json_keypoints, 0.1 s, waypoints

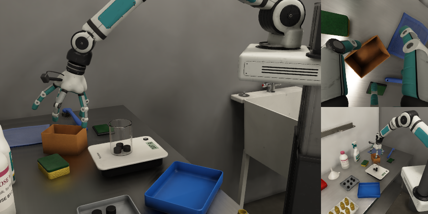R 719 330 1032, 31 15 -94, 26 -96 -7, 127, tips 0 -58 146, 86 -28 147, 47 65 146, -45 61 146, -86 -28 146. Camera 68 1133 1364, 33 -89 -30, -94 -35 0
{"arm": {"points": [682.6, 312.1, 1144.6, 700.1, 400.9, 1036.9, 738.8, 259.7, 1026.7], "thumb": [0.0, -58.2, 145.5], "index": [85.5, -27.9, 146.7], "middle": [46.8, 64.7, 146.5], "ring": [-45.0, 61.2, 146.4], "little": [-86.4, -28.0, 145.7]}}

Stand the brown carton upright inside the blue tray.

{"arm": {"points": [682.9, 312.9, 1131.4, 700.3, 401.4, 1023.6, 738.8, 260.9, 1013.5], "thumb": [0.0, -56.9, 145.2], "middle": [47.3, 64.1, 146.4], "ring": [-44.9, 60.8, 146.4], "little": [-86.5, -27.9, 145.7]}}
